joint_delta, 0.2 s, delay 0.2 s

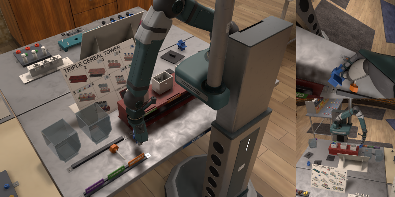R joints -87 47 113 20 -74, 121 407 895, 56 -20 -81, -76 27 -59, 0, tips 16 40 124, 22 53 126, 5 54 125. Torso joints 763. Base. Camera -570 828 1811, 62 -43 -66, -60 -80 -4

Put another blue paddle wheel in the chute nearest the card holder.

R492438536509547500t501509497i499493497m500496498 B500500500
